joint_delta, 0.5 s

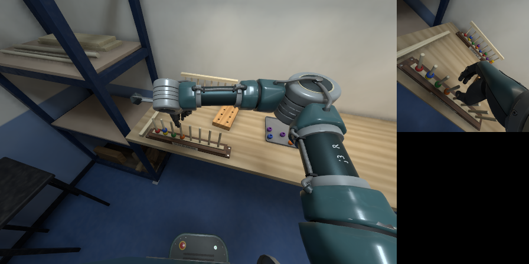R joints 96 13 -93 104 58 -91 94, 522 102 1028, 1 -1 -100, 100 -6 1, 26, tips 15 27 124, 24 67 125, 7 67 125, -10 41 62, -21 39 56. Torso joints 701. Base. Camera 133 3 1419, 65 3 -76, 5 -100 0

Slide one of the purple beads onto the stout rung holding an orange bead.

R515647511558515491475501t500500500m500500500r500499503l500500503 B500500500
